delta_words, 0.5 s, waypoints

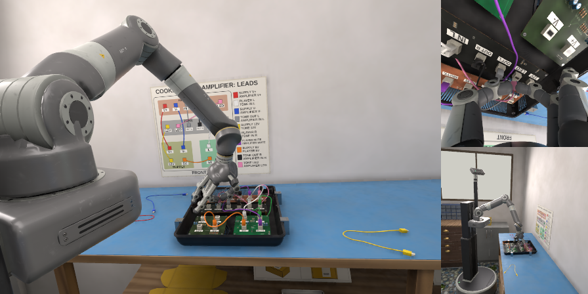R -35 384 892, -18 96 22, -91 -8 -40, 4, tips 0 -16 159, 30 103 174, 0 12 161, -30 94 176. Base. Camera 437, -2 19 98, 100 8 0

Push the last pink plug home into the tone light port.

R left 1 up 11 away 2 tipnear 1 cw 7 tipleft 1 close 4t500507496i500504497m500490494r500500500 B500500500
